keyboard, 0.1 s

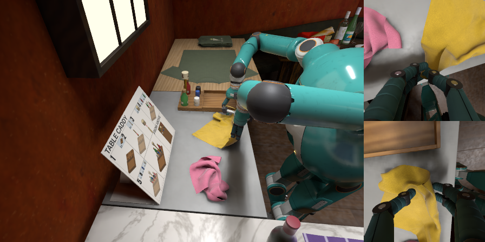R 245 659 915, -2 100 -9, 98 0 -19, 33, tips 0 -26 146, 12 24 147, -12 25 147. L 210 607 675, -6 100 8, 47 -4 88, 0, tips 0 5 145, 12 -1 147, -12 -4 148. Base. Camera 711, -2 61 79, 100 4 0

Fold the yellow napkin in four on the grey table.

R> r10 w2 z3
